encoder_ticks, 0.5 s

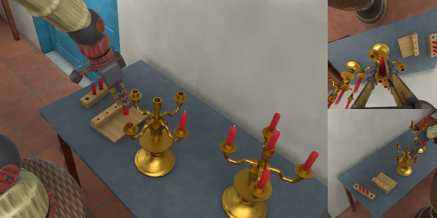R joints -23 -24 41 120 -20 28 48, 415 115 1089, 30 -5 -95, 16 99 0, 17. Torso joints 294. Base. Camera 64 -450 1700, 48 53 -70, 77 -64 4
1788,1776,2517,3417,1826,2372,2597,17,294,0,0,2048

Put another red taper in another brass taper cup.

1844,1756,2513,3448,1834,2359,2548,0,294,0,0,2048
